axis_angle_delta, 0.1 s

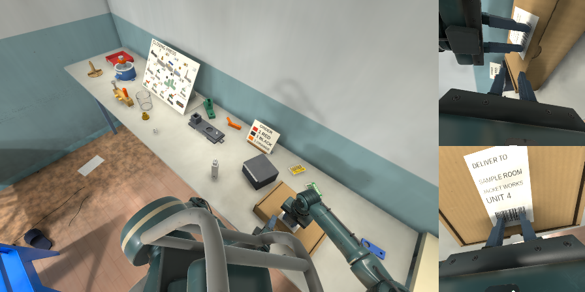R 477 -10 95, 0 0 -100, -1 -100 0, 32. L 412 38 119, 92 25 -29, -31 2 -95, 26. Base. Camera 46 -2 931, 45 45 -78, 74 -67 4

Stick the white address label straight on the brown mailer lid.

right position: 0.0 -0.7 3.1; gripper: 7.2
left position: 0.1 2.8 2.5; gripper: 6.6
base: 0.0 0.0 0.0
